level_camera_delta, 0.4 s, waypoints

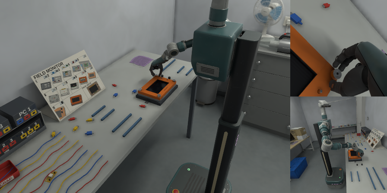R 67 844 1507, 0 100 -1, -95 1 30, 25, tips 15 27 124, 24 67 126, 6 67 125, -10 40 66, -22 39 60. Base. Camera 1715, -1 57 82, 100 2 0

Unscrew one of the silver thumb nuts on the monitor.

R499501501502592500491t500505500i500494500m500495500r500500500l500500500 B500500500
